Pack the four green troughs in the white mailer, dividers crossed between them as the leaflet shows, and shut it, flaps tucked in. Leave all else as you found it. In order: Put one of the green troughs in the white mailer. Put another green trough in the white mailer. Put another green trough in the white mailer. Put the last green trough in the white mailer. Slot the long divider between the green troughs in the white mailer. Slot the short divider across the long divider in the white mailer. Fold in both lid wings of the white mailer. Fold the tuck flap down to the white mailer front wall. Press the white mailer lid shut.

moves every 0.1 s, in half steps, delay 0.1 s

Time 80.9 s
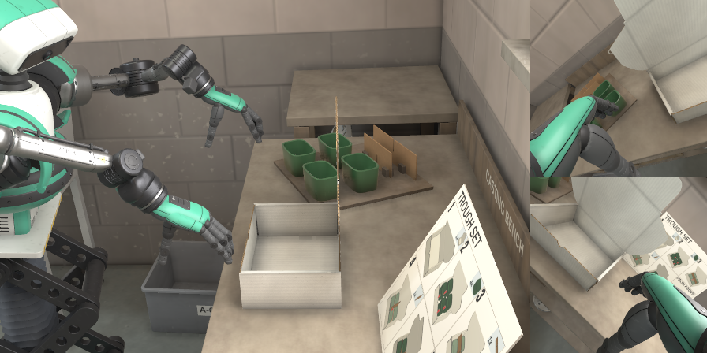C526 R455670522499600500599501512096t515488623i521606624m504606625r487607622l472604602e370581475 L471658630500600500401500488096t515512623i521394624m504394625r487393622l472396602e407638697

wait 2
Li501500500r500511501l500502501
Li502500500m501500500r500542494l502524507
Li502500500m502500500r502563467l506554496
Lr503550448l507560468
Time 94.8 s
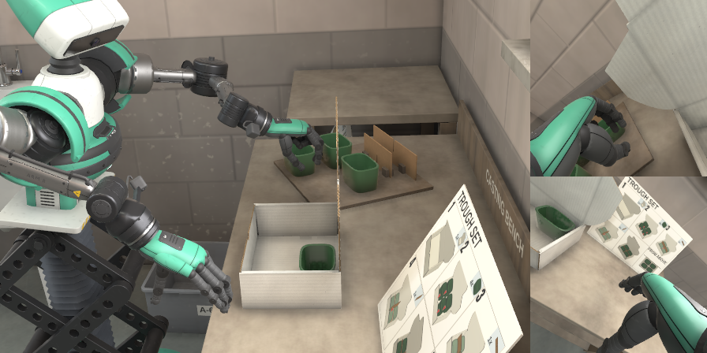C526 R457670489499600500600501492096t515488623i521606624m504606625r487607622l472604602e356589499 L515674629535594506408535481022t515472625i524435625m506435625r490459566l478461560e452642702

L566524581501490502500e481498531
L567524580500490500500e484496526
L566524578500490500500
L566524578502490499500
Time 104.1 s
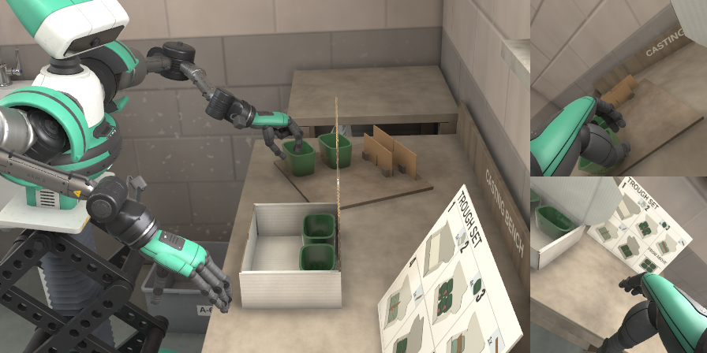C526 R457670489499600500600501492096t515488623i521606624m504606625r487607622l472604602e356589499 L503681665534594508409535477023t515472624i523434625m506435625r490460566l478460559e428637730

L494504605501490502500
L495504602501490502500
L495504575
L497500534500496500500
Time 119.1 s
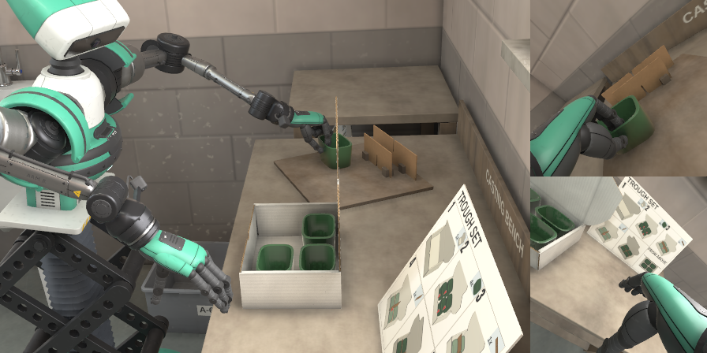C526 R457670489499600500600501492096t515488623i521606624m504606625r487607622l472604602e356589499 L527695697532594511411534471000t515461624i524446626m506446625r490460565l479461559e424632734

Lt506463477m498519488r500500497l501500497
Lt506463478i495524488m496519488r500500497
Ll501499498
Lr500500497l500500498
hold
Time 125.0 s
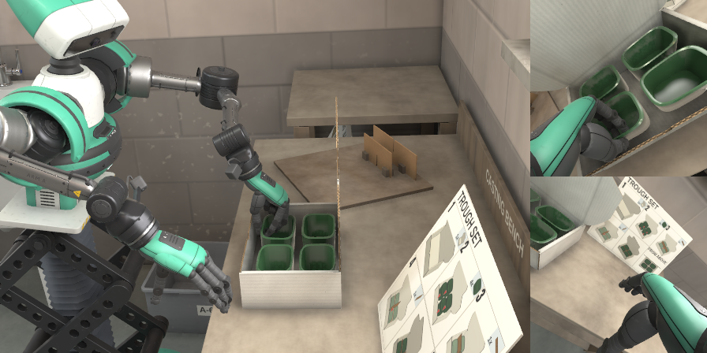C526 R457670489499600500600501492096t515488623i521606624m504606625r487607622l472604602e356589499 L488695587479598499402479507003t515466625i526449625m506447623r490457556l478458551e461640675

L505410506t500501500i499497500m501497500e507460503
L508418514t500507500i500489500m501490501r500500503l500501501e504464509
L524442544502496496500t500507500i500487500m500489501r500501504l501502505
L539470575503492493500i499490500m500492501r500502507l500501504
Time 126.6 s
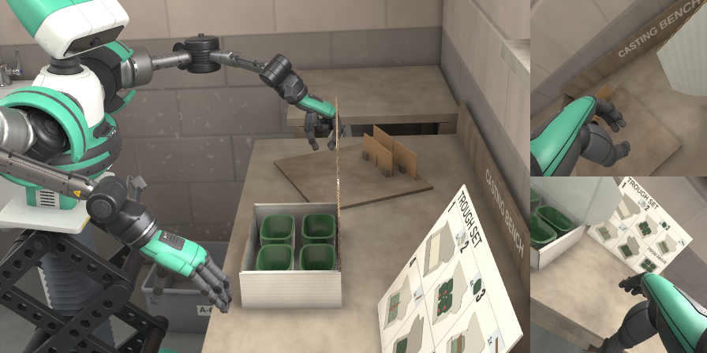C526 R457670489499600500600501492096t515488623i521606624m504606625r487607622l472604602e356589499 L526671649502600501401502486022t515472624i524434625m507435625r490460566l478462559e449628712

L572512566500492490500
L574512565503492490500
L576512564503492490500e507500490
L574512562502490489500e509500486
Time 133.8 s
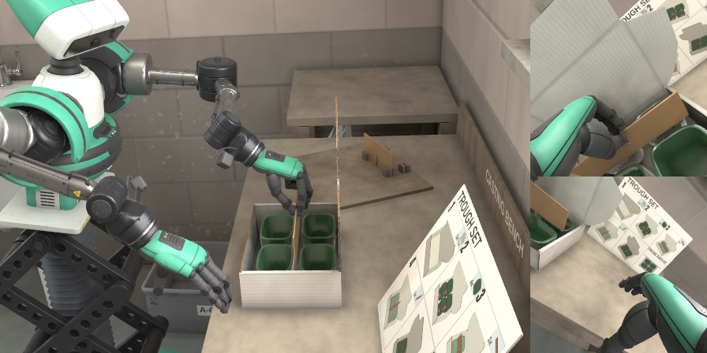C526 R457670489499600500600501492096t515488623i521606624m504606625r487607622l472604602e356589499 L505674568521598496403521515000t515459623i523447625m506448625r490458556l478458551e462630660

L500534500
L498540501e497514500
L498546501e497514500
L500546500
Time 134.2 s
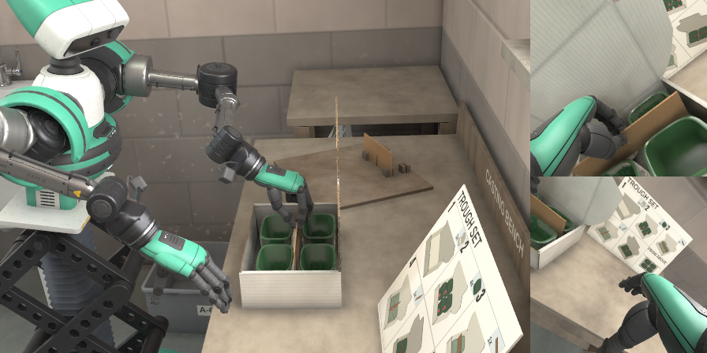C526 R457670489499600500600501492096t515488623i521606624m504606625r487607622l472604602e356589499 L504683569521598496403521515000t515459623i523447625m506448625r490458556l478458551e461634660

L500542500
L500532500
L498524501
L498512501
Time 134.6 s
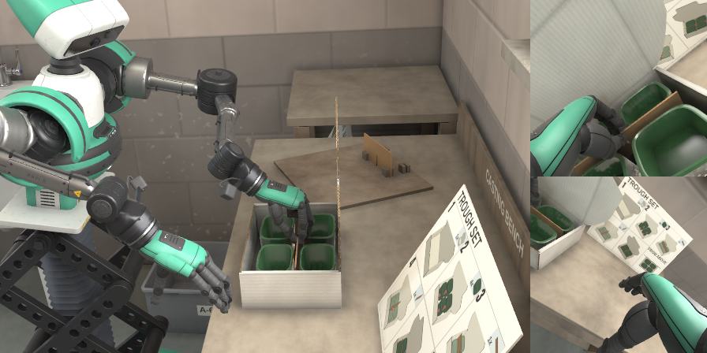C526 R457670489499600500600501492096t515488623i521606624m504606625r487607622l472604602e356589499 L505691569521598496403521515000t515459623i523447625m506448625r490458556l478458551e461638659

hold
hold
Lt502472486i497516493m499515491
Lt500490496i499506498m500506497
Lt500501500i499500500m501500500
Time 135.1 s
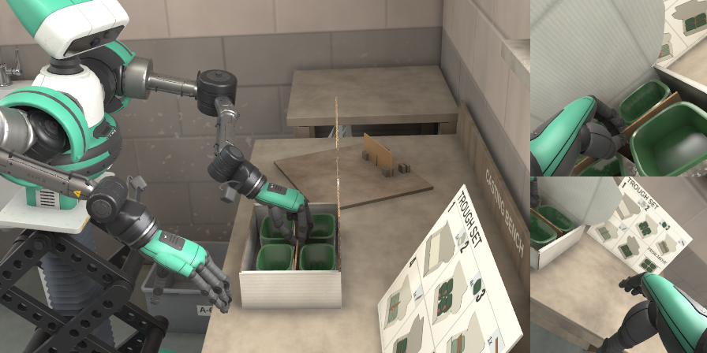C526 R457670489499600500600501492096t515488623i521606624m504606625r487607622l472604602e356589499 L504692569521598496403521515000t515460623i524447625m505448625r490458556l478458551e461639659

L498500501t500501500i499498500m501499500
Lt500501500i500498500m500498500
Li500497500m500498500
Lt500504500i500495500m500493500r500501501l500501501
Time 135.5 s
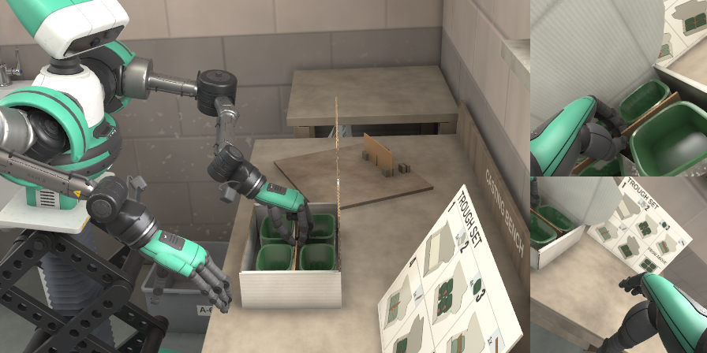C526 R457670489499600500600501492096t515488623i521606624m504606625r487607622l472604602e356589499 L504692569521598496403521515002t515463624i523445626m507446625r490458556l478458551e461639659

Lt500505500r500503503l500500503
Lt500503500i501497500r500502506l501502505
Ll500501503
Li501498500r500500503l501502504
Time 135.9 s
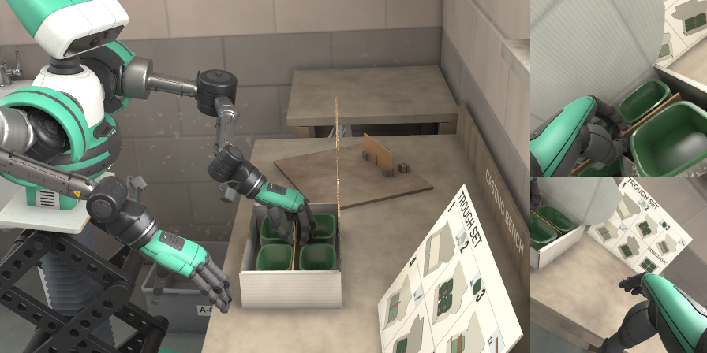C526 R457670489499600500600501492096t515488623i521606624m504606625r487607622l472604602e356589499 L504692569521598496403521515011t515466624i523441625m507440625r490460560l478460555e461639659

Lr500500502
Lr500500502l501501503
L497500500r500500502
L497494500r500500502
L497460500r500500502l500500501
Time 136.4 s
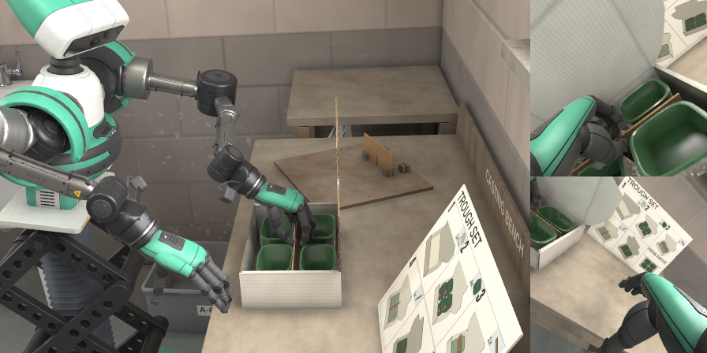C526 R457670489499600500600501492096t515488623i521606624m504606625r487607622l472604602e356589499 L504692569521598496403521515012t515466624i524440625m507439625r490460564l479461559e461639659

L501428504t500504501i500496501m500497500e507464510
L500426524500498500500t500505501i500495500m500495500e509460526
L502442548500496500500e507470544
L506462577501492502500e505482568
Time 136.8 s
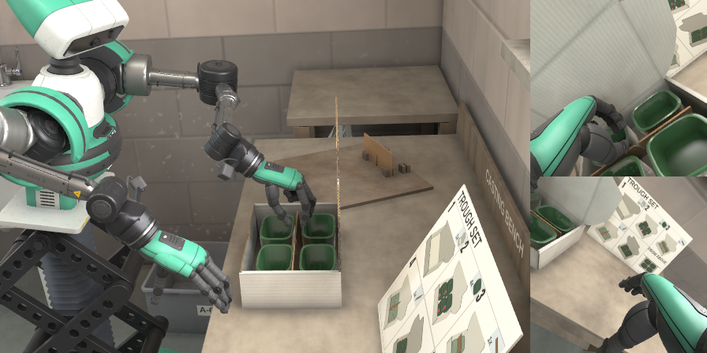C526 R457670489499600500600501492096t515488623i521606624m504606625r487607622l472604602e356589499 L504679572521598496403522514019t515470625i524436626m507436625r490460566l479461560e462633662

L509478602501490504500e500490589
L509488612501490504500e493494596
L508488613500488503500e486492597
L506488611500488503500e479492594
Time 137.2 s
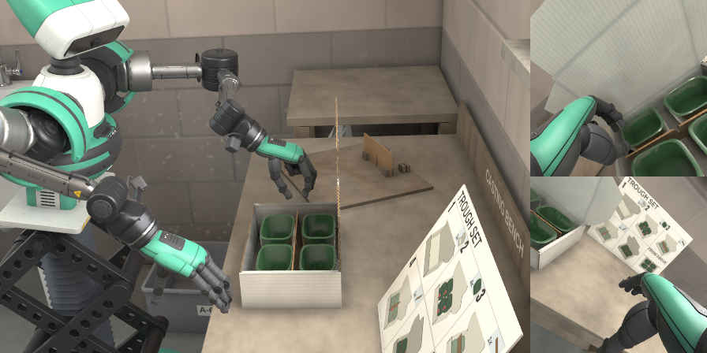C526 R457670489499600500600501492096t515488623i521606624m504606625r487607622l472604602e356589499 L506674594520598497402520507022t515471625i524434625m507435626r490460566l479461560e462630679

L506490611502488503500e472492592
L511490611502488503500e468492585
L514490608501490504500e462492581
L524494601501490504500e463494571
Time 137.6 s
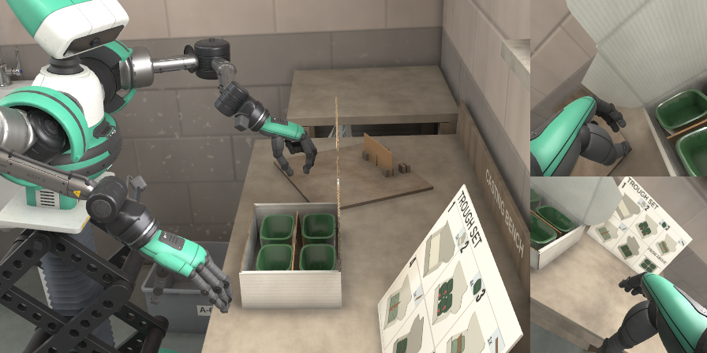C526 R457670489499600500600501492096t515488623i521606624m504606625r487607622l472604602e356589499 L508672618518598499402518498022t515471625i524434625m507435626r490460566l479461560e456628699

L533496594500488503500e465496557
L544502584500490503500e470498544
L553506577502490503500
L564508572501490502500
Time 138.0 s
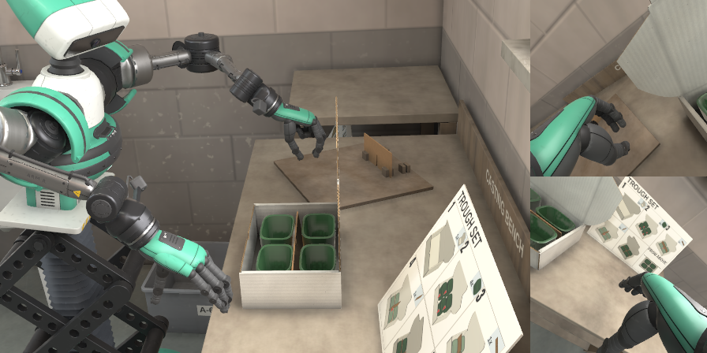C526 R457670489499600500600501492096t515488623i521606624m504606625r487607622l472604602e356589499 L515672637516599500402516491022t515471625i524434625m507435626r490460566l479461560e448627713

L571510567501490502500
L571512565500490503500
L573512563500490503500
L573510563500490500500e504498495
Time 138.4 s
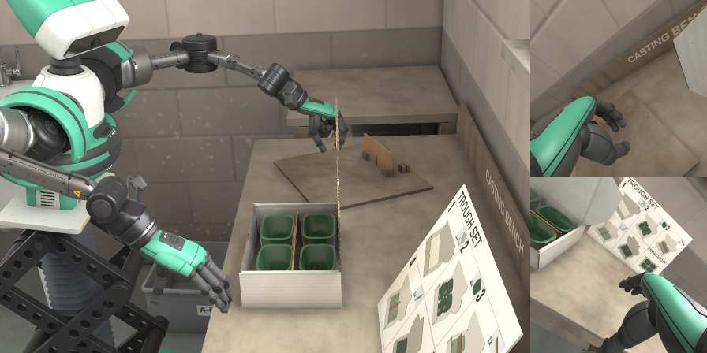C526 R457670489499600500600501492096t515488623i521606624m504606625r487607622l472604602e356589499 L531674652513599501402513484022t515471625i524434625m507435626r490460566l479461560e447628715

L573510563500490500500e509496489
L573510563500490500500
L570512563501490502500
L570512563500490500500
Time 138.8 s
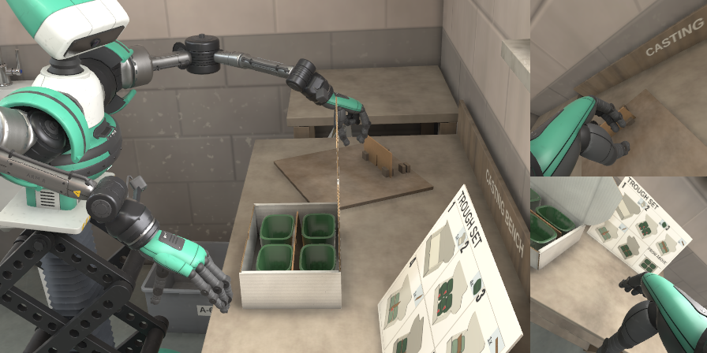C526 R457670489499600500600501492096t515488623i521606624m504606625r487607622l472604602e356589499 L546676666512599502404512476022t515471625i524434625m507435626r490460566l479461560e449628712

L573510563500490500500
L573510563500492500500
L567510558500492500500
L541508537502494499500
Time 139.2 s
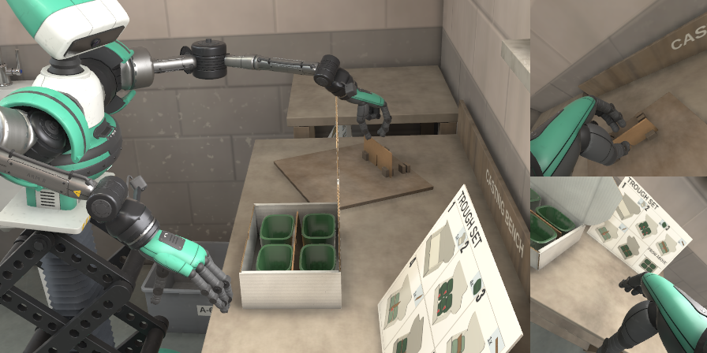C526 R457670489499600500600501492096t515488623i521606624m504606625r487607622l472604602e356589499 L562679680510600503405510470022t515471625i524434625m507434626r490460566l479461560e453630705

hold
hold
hold
L502530499
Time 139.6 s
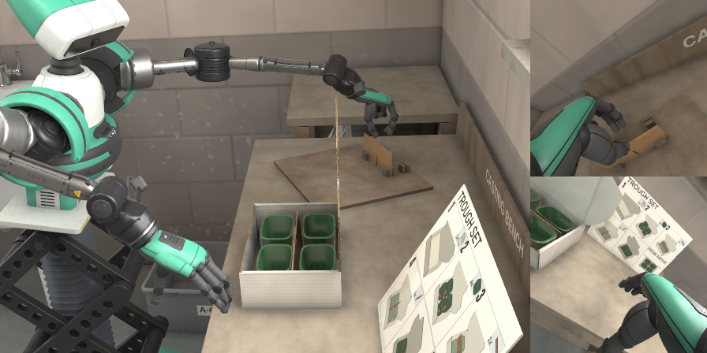C526 R457670489499600500600501492096t515488623i521606624m504606625r487607622l472604602e356589499 L565679683510599503406511468022t515471625i524434625m507434626r490460566l479461560e456631700

L502558499t500495500i500502500m500503500
L502554499t500492500i500505500m500506500e503514490
L500530500
L500510500t500493500i500505500m500506500
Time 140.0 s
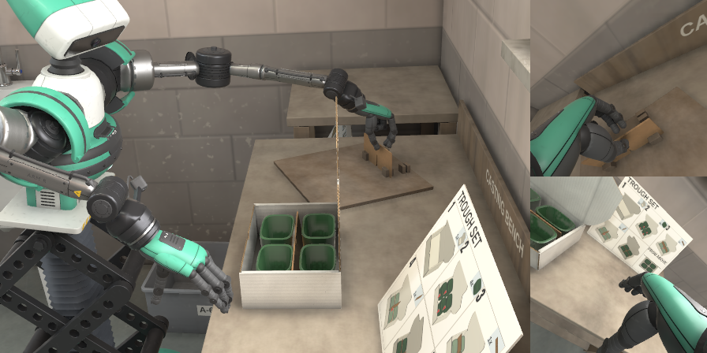C526 R457670489499600500600501492096t515488623i521606624m504606625r487607622l472604602e356589499 L566689683510599504406511468013t515466625i524438625m507439626r490460566l479461560e456634698

Lt500494500i500505500m500506500
Lt500494500i500505500m500506500
Lt500497499i500505500m500506499
Li500505500m500501499
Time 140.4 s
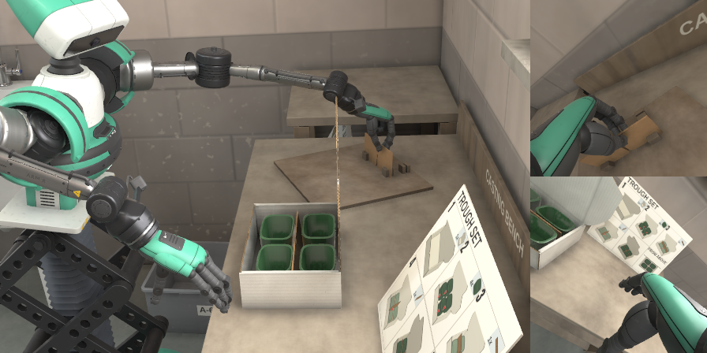C526 R457670489499600500600501492096t515488623i521606624m504606625r487607622l472604602e356589499 L565690683510599504406511468001t514460625i524443625m507445626r490460566l479461560e456634698

Li500505500
Lt502482493i498506497m499508496r500500499l500500499
Lt504467484i496513493m498516492r500500497l501500497
Lt507457474i495519489m498521488
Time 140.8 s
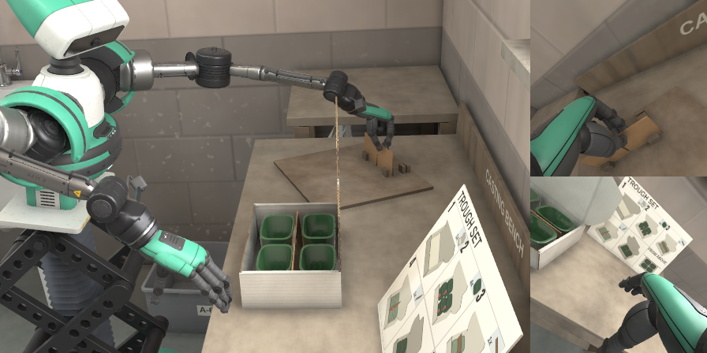C526 R457670489499600500600501492096t515488623i521606624m504606625r487607622l472604602e356589499 L566690683510599504406511468000t514459624i524446626m507446625r490460565l479461559e456634698

Lt507459475r500500497l501499497
L500494500r500500497l501500497
L500472500t507460476r500500497l500500498
L500444500r500500497l500500498
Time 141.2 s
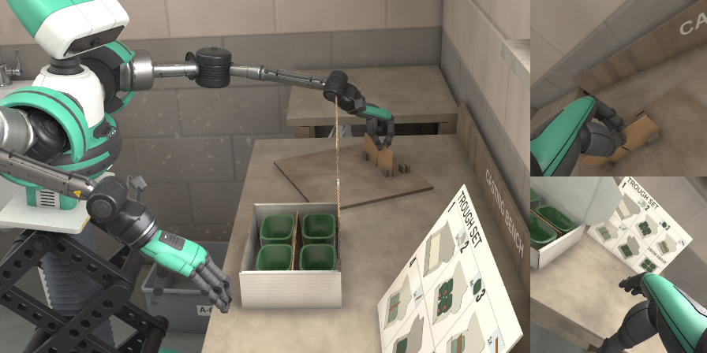C526 R457670489499600500600501492096t515488623i521606624m504606625r487607622l472604602e356589499 L565689683510599504406511468000t514458624i523446625m506446625r491460561l480461555e456634698

L498416501
L495404496r500499498l500499498
L478422479498510501500
L456452460500524503500
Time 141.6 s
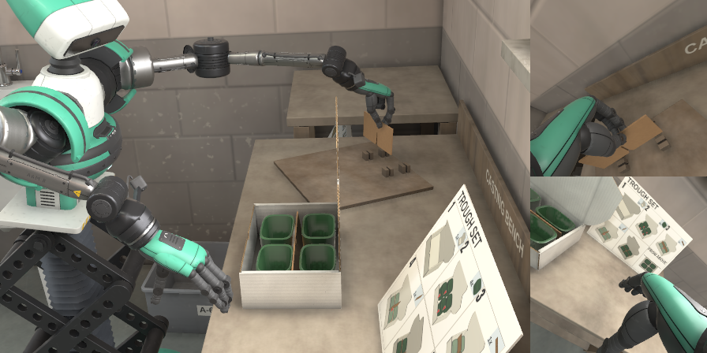C526 R457670489499600500600501492096t515488623i521606624m504606625r487607622l472604602e356589499 L565671682511599503406511469000t514458624i523446625m506446625r491460558l479460553e456628700

L441476449501532502500r499499498l500499499e469488552
L432486440500536500500
L429492435498538501500
L428494434498540501500r500498499l500499499
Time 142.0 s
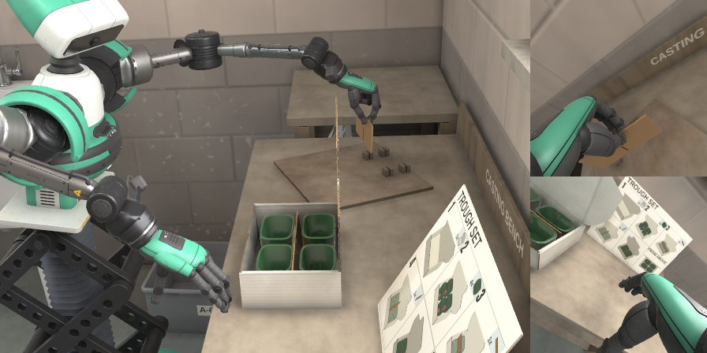C526 R457670489499600500600501492096t515488623i521606624m504606625r487607622l472604602e356589499 L552666671511599501401511493000t514458624i523446625m506446625r490459557l478459552e450625711

L428494434498540501500
L429494435500540503500
L429494435500540503500
L429492433498538501500e486494515
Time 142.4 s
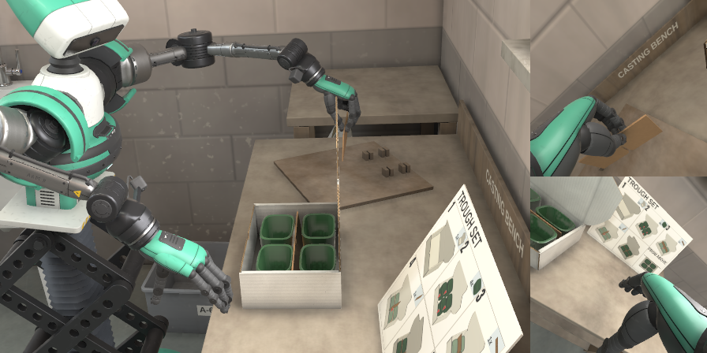C526 R457670489499600500600501492096t515488623i521606624m504606625r487607622l472604602e356589499 L536664657511599498403511522000t514458624i523446625m506446625r490457556l478458551e444626718

L429492433498538501500
L428492434498540501500
L429494435500540503500
L430492434500538503500
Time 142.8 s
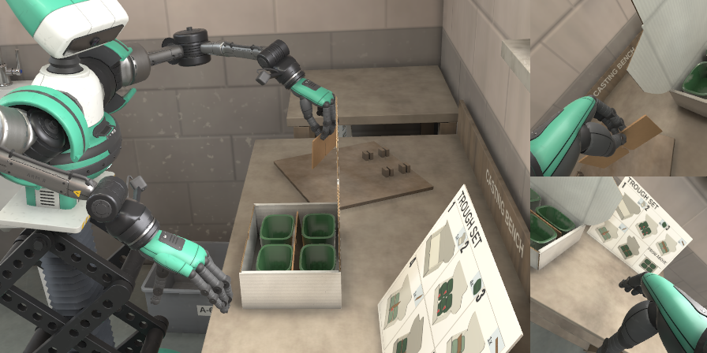C526 R457670489499600500600501492096t515488623i521606624m504606625r487607622l472604602e356589499 L521663642510599495413511548000t514458624i523446625m506446625r490457556l478458551e441625721

L430494434498538501500
L432494433498540501500t506461477
L439496433498540501500e515496484
L450498430498538501500
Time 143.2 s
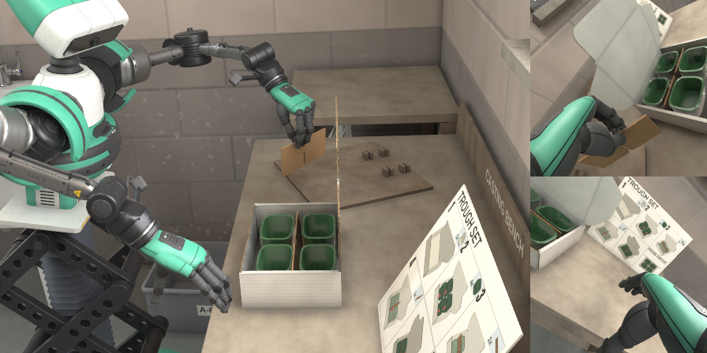C526 R457670489499600500600501492096t515488623i521606624m504606625r487607622l472604602e356589499 L506661628508599493431511571000t514458624i522446625m506446625r490457556l478458551e441626721

L461500429498536501500
L472504427500534503500
L483508426500532500500
L492508424500532500500
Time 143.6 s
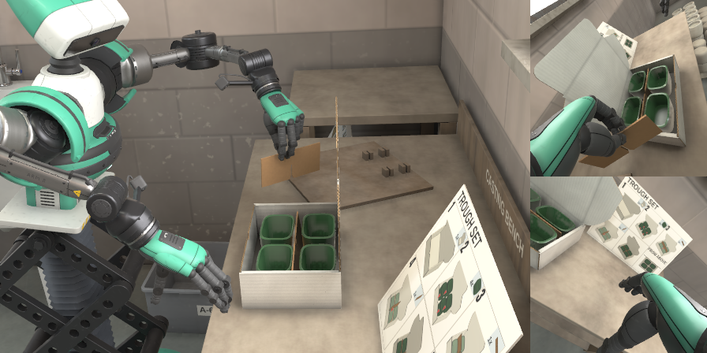C526 R457670489499600500600501492096t515488623i521606624m504606625r487607622l472604602e356589499 L499662612505599491452510587000t514458624i522446625m506446625r490457556l478458551e447626714

L498510422498532501500e539506438
L501512420498532501500
L504512420499530498500
L503514422499530498500
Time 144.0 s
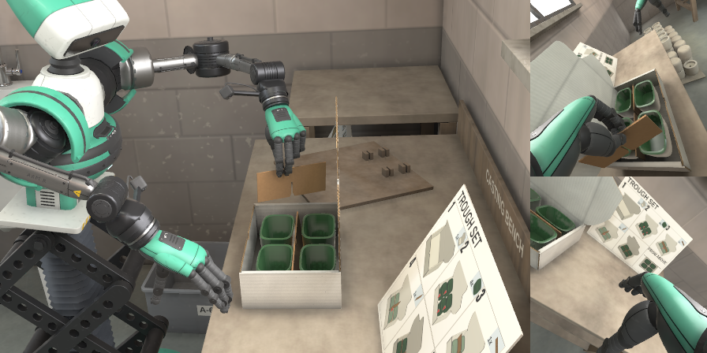C526 R457670489499600500600501492096t515488623i521606624m504606625r487607622l472604602e356589499 L498664595502600490474510596000t514458624i522446625m506446625r490457556l478458551e456628700

L503512422499532498500
L503512422499532498500
L504512423500530500500
L505512428500528500500e509504410
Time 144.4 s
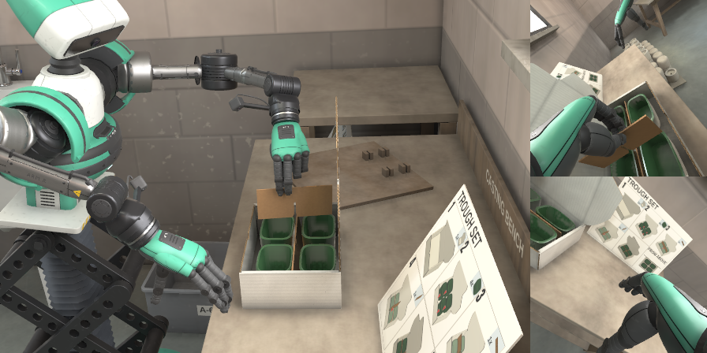C526 R457670489499600500600501492096t515488623i521606624m504606625r487607622l472604602e356589499 L499667578500599490498510599000t514458624i522446625m506446625r490457556l478458551e461632682

L502508454499518498500e503500446
hold
hold
L500498503
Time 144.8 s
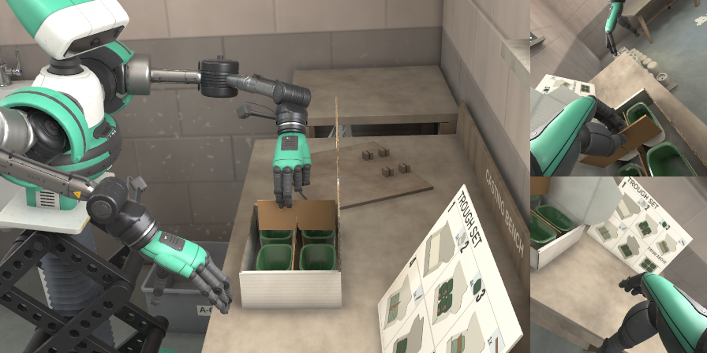C526 R457670489499600500600501492096t515488623i521606624m504606625r487607622l472604602e356589499 L499669570499599490509510599000t514458624i522446625m506446625r490457556l478458551e462632670

L500502500497500500500
L498516504493502500500
L497528507490502500500t506461477m499521487
L499532508
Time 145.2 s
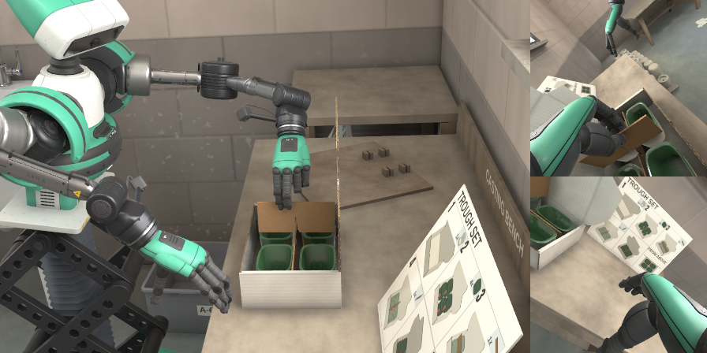C526 R457670489499600500600501492096t515488623i521606624m504606625r487607622l472604602e356589499 L499671570499599487509514599000t514458624i522446625m506446625r490457556l478458551e462634671

L498530504497500500500
L500534500
L500538500
L500544500
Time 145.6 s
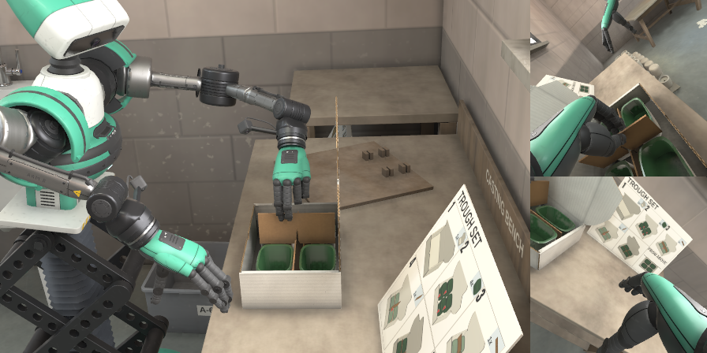C526 R457670489499600500600501492096t515488623i521606624m504606625r487607622l472604602e356589499 L499678571500599484510516598000t514458624i522446625m506446625r490457556l478458551e461639673

L500546500e496516501
L500534500
L500522500
L498516501
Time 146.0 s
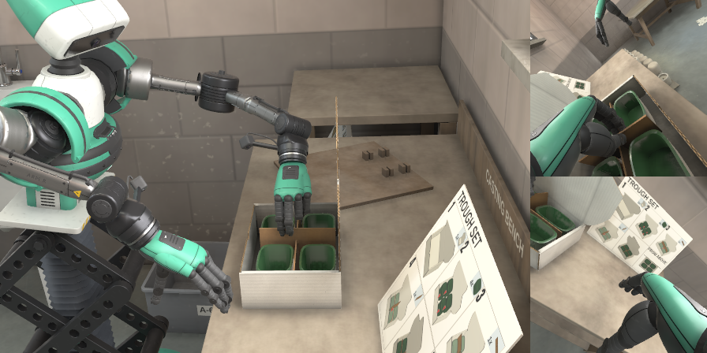C526 R457670489499600500600501492096t515488623i521606624m504606625r487607622l472604602e356589499 L499687571499599484509516598000t513458624i522446625m506446625r490457556l478458551e460642672

L498512501t505462478m499521487
L500506500
hold
L500500500
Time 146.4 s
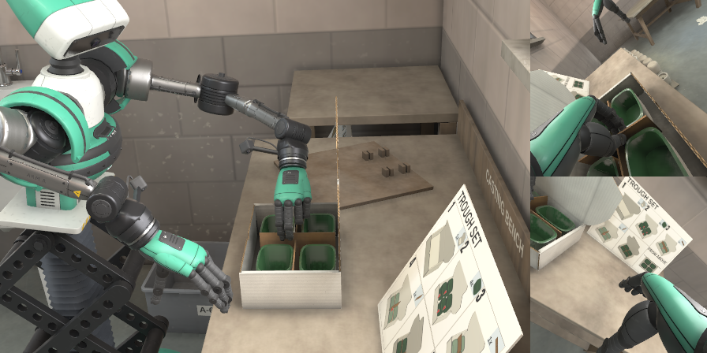C526 R457670489499600500600501492096t515488623i521606624m504606625r487607622l472604602e356589499 L499689571500599484510516598000t513458624i522446625m506446625r490457556l478458551e460644672

hold
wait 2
R521488529516500498500t500505501i500495501m500494500r500495500l500496502 L500498500t502479491i499510496m499511494
R542476558529500496500t500511501i500489501m500489500r500489500l500492504 Lt501500500i500501500m500501500
R550472570535502497500t500511501i500488501m500488500r500488500 L500496500t500501500i500499500m500499500
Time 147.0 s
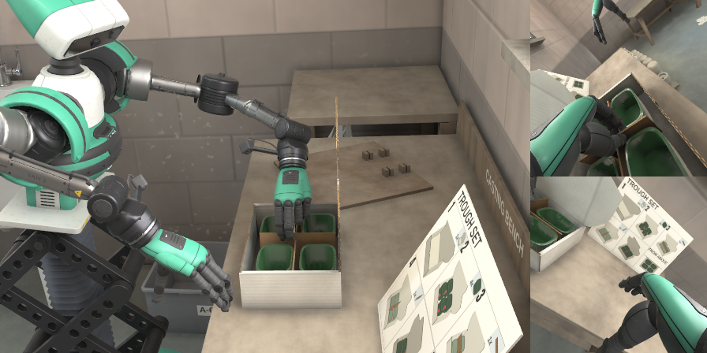C526 R459670492500600505600501492096t515489623i521604625m504605625r488605622l472603603e357591498 L499689571500599484509516598000t513458624i523446625m506446625r490457556l478458551e460644672

R550474570536502496500t500512500i500488500m500488500r500488500l500495502 L500496500t500501500i499498500m501498500
R550474570536500496500t500512500i500489500m500488500r500488500l501494503 L500496500t500501499i499498499m500498499
R550472570536500496500t500512500i500489500m500488500r500488500l501490503 L500490500t500501499i500497499m500498499
R550474570536502496500t500512500i500489500m500488500r500488500l500486502 L500460503t501507499i500494500m500495500r500501504l501502502
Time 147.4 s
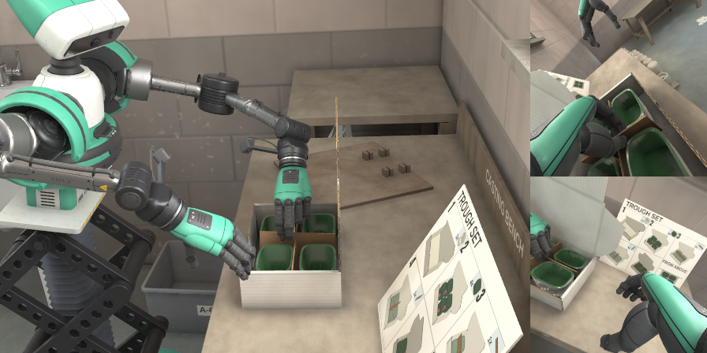C526 R470664508502595531600500491068t515505624i521588626m504589625r488589622l472595607e362599492 L499688571500599484509516598002t513461624i522444625m506444625r490457556l478458551e460644672

R550476570536502496500t500511500i500489500m500488500r500488500l500485501 L500432510498498501500t501505500i501495501m500496500l501502503
R549476571535502494500t500510500i500488500m500488500r500488500l500488500 L496434535493492507500t501509501i501491501m500492501r500503504l500502505
R549474571535502494500t500509500i500492500m500489500r500490500l500488500 L496454562487484517500t501507500m500494500r500501505l500501504e489496574
R549474571535500497500t500508500i500494500m500495500r500495500l500495500 L494470581485478523500t501506500i501497500r500501505e480506591
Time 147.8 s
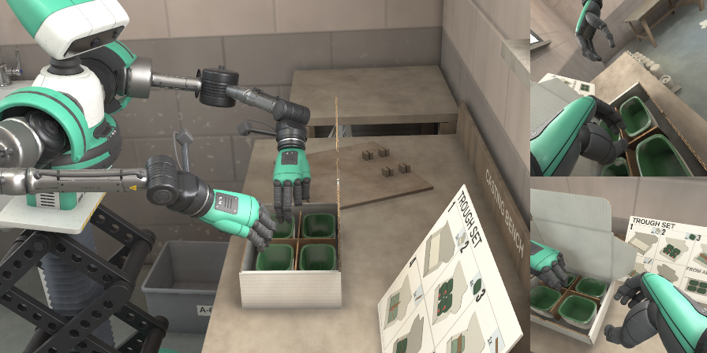C526 R481658524506583555599500490039t515519624i521573626m504573625r488573622l472577609e371610488 L499677574498598482506518598014t514467624i523437625m506438625r490459560l479460554e461640677

R550476570535500497500t500503500i500496500m500497500r500497500l500496500 L494474588482476526500r500500504l500500502e472514594
R550478570536502496500i500499500 L493480589482478526500e463518593
R550476570535502494500t500506499i500495499m500497500 L496478590482478526500r500500502l500500502e457514588
R550476573535502494500t500502500i500499500m500499500 L496478590482478526500r500500501e452510581
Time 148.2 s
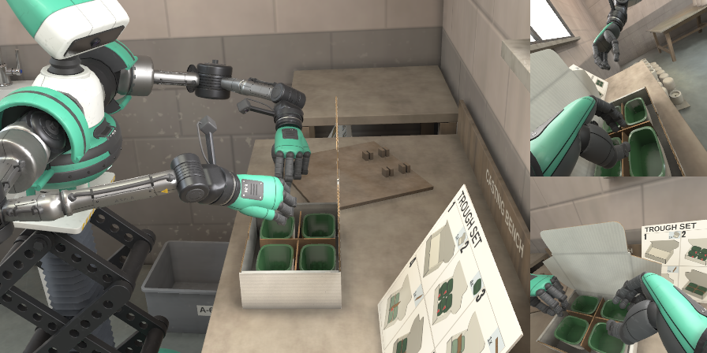C526 R492652540508566575599501489027t515525625i521567626m504567625r488567622l472570609e382626486 L497671592486594468486530594024t515473624i524434625m506434625r490460565l478461558e455642697

R546478568534502495500 L499480587482476526500
R528486542520502498500m500501500 L506482584482476526500l501500501
R508494514i500501500 L515484583482478526500
R498500501 L525486578483478524500
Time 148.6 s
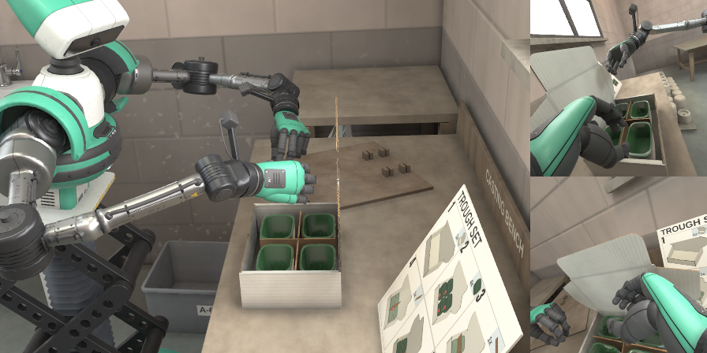C526 R501647553510548587599500489023t515527624i521566626m504566625r488567622l472569609e392639488 L497666610477585452463538585024t515473624i524434625m506434625r490460566l478461559e444645714

L534490574483478524500
L545492573483478524500e478500521
L551494571483478524500e485500513
L556496568483478524500e492504506
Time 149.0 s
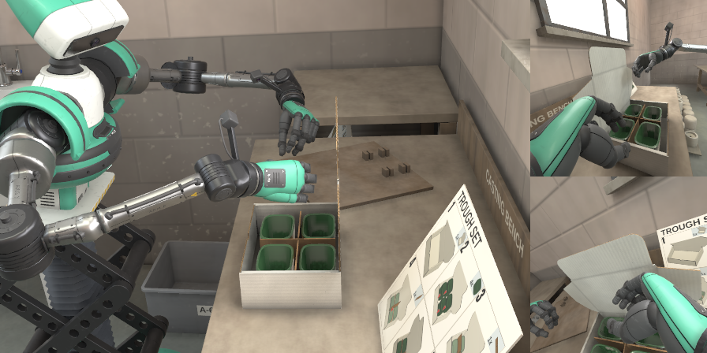C526 R501647553510547587599500488024t515527624i521566626m504566625r488567622l472569609e392639488 L504663626472572437443540572024t515473624i524434625m506434625r490460566l479461560e437646721

L559496568482478526500e496506501
L559494568482476523500
L558496567482476523500
L558496567483476524500
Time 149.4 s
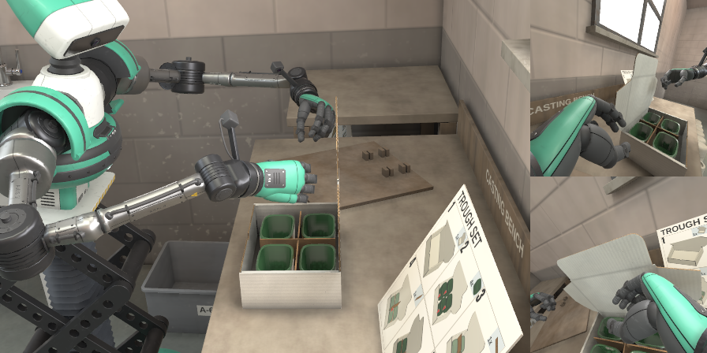C526 R501647553510547587599500488024t515527624i521566626m504566625r488567622l472569609e392638488 L516661641472558423425536555024t515473624i524434625m506434625r490460566l479461560e435647722

L558494567483478524500e508520484
L557494565482478523500e510522480
L557498565482476523500e513514481
L558494567482476523500e516508478
